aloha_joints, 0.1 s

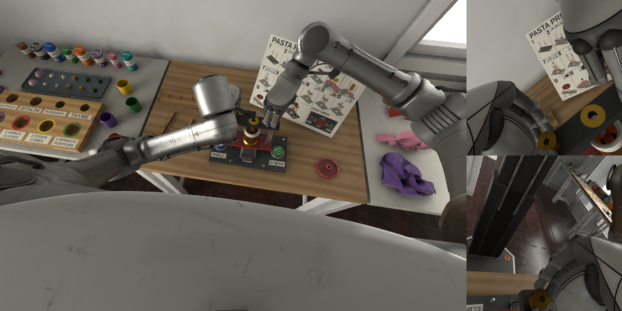R joints 54 38 -54 106 103 -91 -73, 497 -74 1051, 0 0 -100, -83 56 0, 23, tips 15 32 134, 26 70 135, 7 71 135, -11 44 71. L joints 27 25 -54 131 5 -105 63, 494 69 1049, -1 0 -100, -100 8 1, 18, tips 16 -35 133, 25 -70 135, 7 -68 134, -10 -44 64. Torso joints 906. Base. Head 9 66. Camera 115 9 1581, 40 6 -91, 15 -99 0
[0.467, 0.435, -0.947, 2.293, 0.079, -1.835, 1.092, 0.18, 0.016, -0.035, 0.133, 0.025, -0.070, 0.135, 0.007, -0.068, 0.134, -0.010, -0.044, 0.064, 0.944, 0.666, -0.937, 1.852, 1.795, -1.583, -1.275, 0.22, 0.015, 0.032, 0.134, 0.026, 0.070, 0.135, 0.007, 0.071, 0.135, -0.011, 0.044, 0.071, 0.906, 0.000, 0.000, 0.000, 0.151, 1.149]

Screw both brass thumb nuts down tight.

[0.468, 0.454, -0.946, 2.304, 0.099, -1.797, 1.063, 0.03, 0.019, -0.065, 0.120, 0.023, -0.054, 0.130, 0.006, -0.056, 0.129, -0.010, -0.045, 0.062, 0.931, 0.677, -0.930, 1.869, 1.785, -1.556, -1.230, 0.04, 0.019, 0.067, 0.119, 0.023, 0.051, 0.129, 0.006, 0.055, 0.128, -0.011, 0.044, 0.068, 0.906, 0.000, 0.000, 0.000, 0.151, 1.149]
